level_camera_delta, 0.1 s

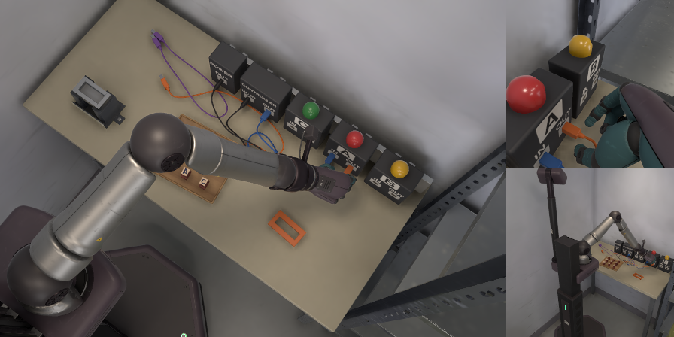R 216 1373 401, 25 87 42, 89 -4 -46, 14, tips 15 26 124, 15 68 125, 6 44 74, -10 40 66, -21 39 59. Camera 1461, 0 96 29, 100 0 0

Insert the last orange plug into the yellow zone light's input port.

R450493520501488500501t500500500i500500500m500500500r500500500l500500500
